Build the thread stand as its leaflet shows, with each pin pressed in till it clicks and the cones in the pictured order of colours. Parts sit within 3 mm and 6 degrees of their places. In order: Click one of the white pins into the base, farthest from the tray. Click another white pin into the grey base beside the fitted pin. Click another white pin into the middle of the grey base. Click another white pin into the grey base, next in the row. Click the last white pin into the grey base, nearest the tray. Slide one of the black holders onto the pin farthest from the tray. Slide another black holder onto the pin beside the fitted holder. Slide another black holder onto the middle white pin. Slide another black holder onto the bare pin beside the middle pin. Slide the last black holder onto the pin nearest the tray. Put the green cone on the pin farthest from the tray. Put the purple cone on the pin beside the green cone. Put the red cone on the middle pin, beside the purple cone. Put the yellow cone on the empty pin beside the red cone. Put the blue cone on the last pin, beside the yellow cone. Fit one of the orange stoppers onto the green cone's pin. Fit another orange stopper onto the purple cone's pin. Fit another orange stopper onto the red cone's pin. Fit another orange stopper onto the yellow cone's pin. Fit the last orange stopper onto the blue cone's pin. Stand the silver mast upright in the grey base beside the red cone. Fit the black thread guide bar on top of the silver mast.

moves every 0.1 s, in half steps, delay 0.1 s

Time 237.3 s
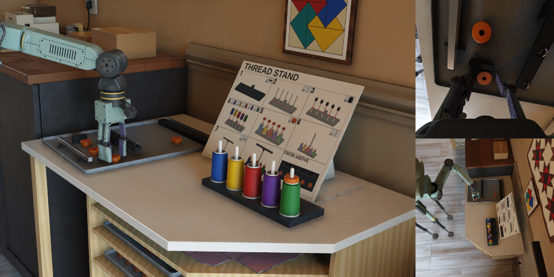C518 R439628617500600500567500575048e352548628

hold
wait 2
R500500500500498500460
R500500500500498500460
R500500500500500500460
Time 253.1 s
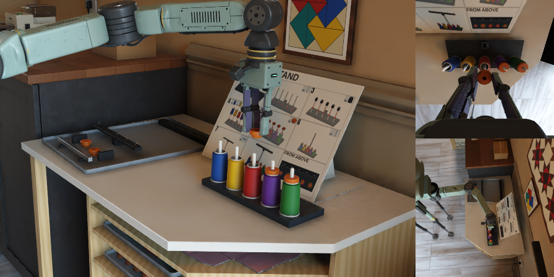C518 R531589556500600499562499422029e449538594

R500500500
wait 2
R498518496
R496536495
R497538497
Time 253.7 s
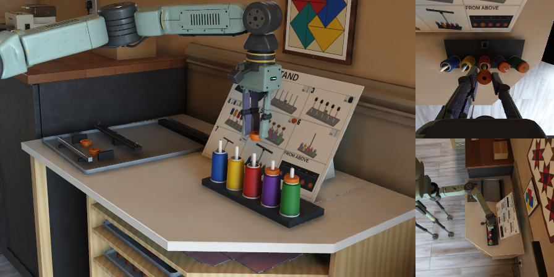C518 R531593555500600499562500422029e449540594

R499532498
R499526498
R499526498
R498524501
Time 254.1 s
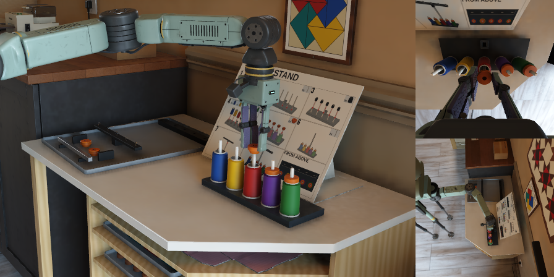C518 R530600555500600499562500422029e449543595

R498522501
R500524500
R500526500
R500524500
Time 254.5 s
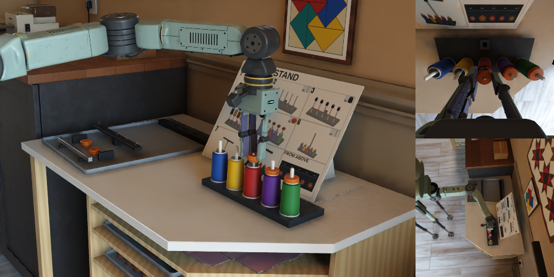C518 R530605555500600499562500422029e449545596

R500520500
hold
R500504500
hold
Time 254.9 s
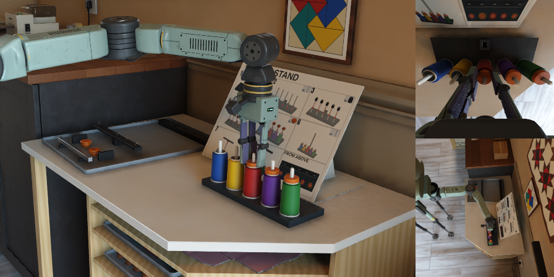C518 R530608555500600499562499422029e449547596

hold
hold
R500502500500500500519
hold
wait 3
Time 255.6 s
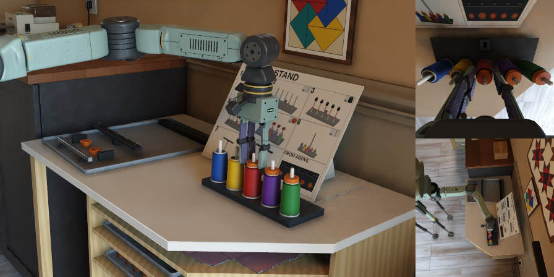C518 R530608555500600500562500422046e449547596

hold
R500486500
R498462501
R487438510
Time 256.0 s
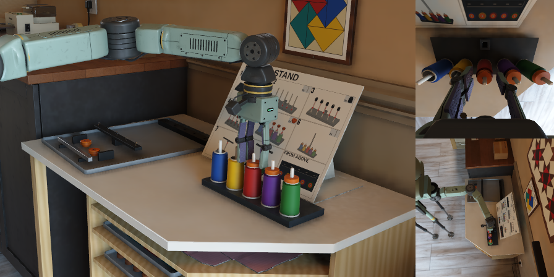C518 R530606555500600499562499422048e449545596

R470424522
R448434536
R430460549
R419486558501498502500
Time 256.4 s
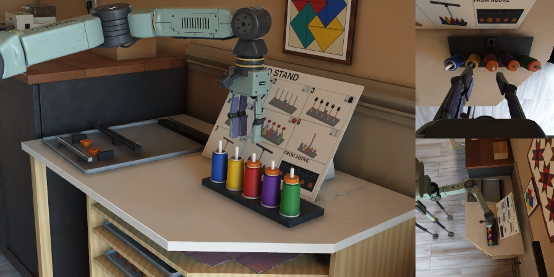C518 R522591561501600500562499422048e440538605

R410506564
R410516564501498502500
R409522567499496503500e411516560
R410524564e408522554
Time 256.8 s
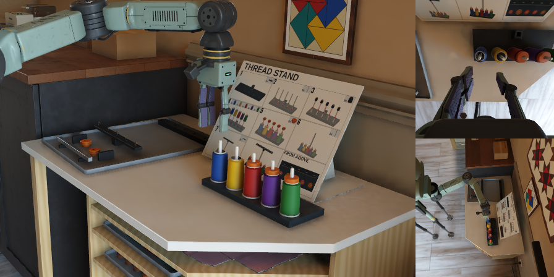C518 R502593575501600501564500423048e420539619

R412526563499498503500
R410524564501498502500
R409524565501498502500
R411524561498498501500
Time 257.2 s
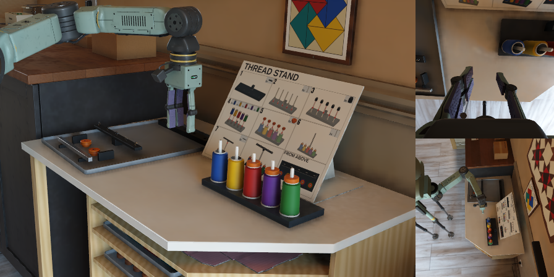C518 R483598589501600500565500424048e398542628

R410524564498496501500
R414522562
R410524564501498502500
R410524562501498502500
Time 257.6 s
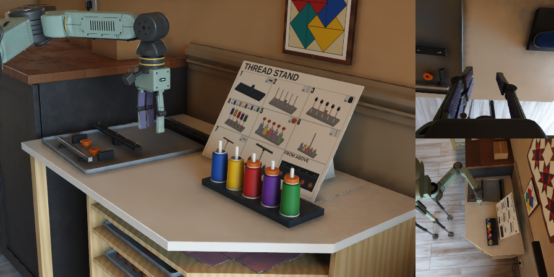C518 R463603602501600500566499425048e374546631

R412524563501498502500
R414522562501498502500
R411522561501498502500
R413524561501496502500
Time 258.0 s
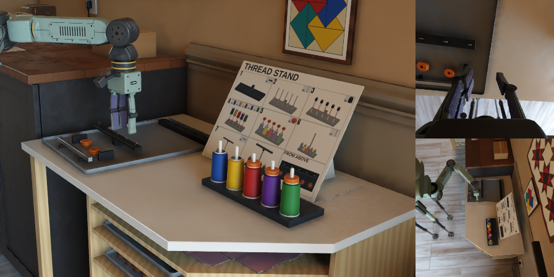C518 R443608616501600500568500426048e351549627

R415530560
R427538552
R445548540
R469548523
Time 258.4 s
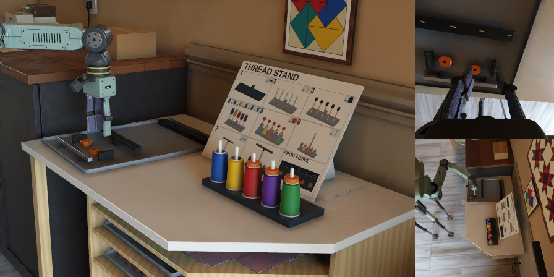C518 R426615628500600500569500427048e335554621

R487542510
R496526502
R500510500e500512500
hold
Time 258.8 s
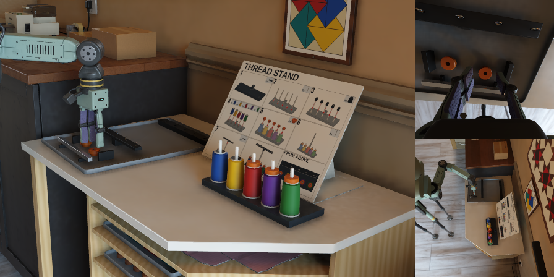C518 R423623630500600500569500427048e334557620

R500500500
hold
hold
R502512499
R502522499
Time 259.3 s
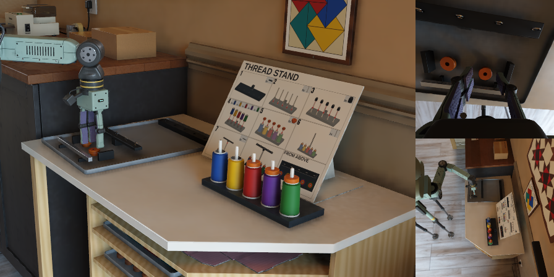C518 R423623630500600500569500427048e334558620

R502522499
R500518500
R500510500
hold
